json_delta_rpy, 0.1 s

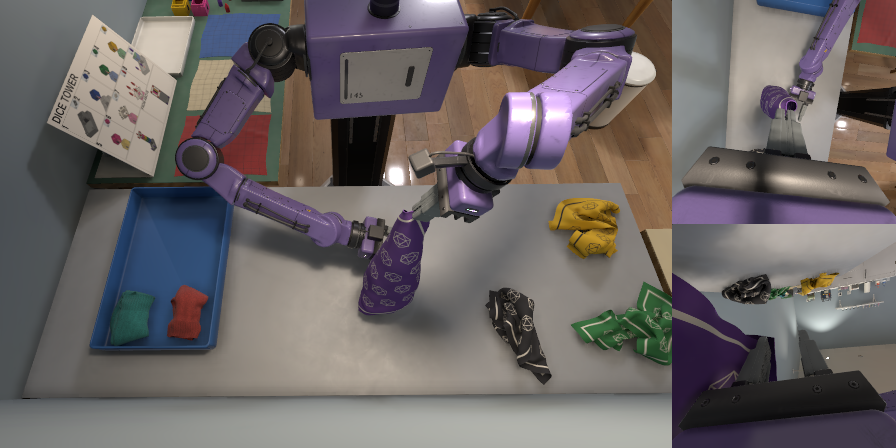R 460 46 924, 23 96 -18, -97 23 0, 41. L 524 1 1254, -4 -34 -94, -99 13 -1, 2. Base. Camera 766 -151 1757, -42 2 -91, 8 100 -1

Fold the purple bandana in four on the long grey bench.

{"right": {"position": {"x": 0.3, "y": -1.6, "z": -0.4}, "rotation": {"roll": 0.0, "pitch": 0.0, "yaw": -1.4}}, "left": {"grip": 0.01}}
